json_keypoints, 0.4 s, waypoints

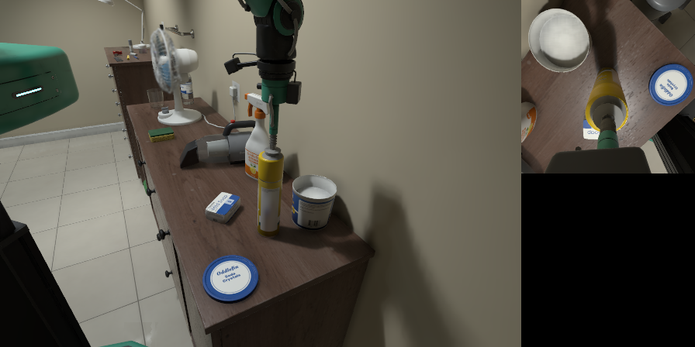R 390 390 209, 0 0 -100, 1 -100 0, 0. Camera 525 -135 497, -25 82 -52, 95 30 2
{"arm": {"points": [389.5, 389.6, 328.8, 389.8, 399.8, 208.8, 390.0, 379.8, 208.8]}}

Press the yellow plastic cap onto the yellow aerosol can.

{"arm": {"points": [390.3, 389.7, 330.4, 390.4, 400.2, 210.4, 390.5, 380.2, 210.4]}}
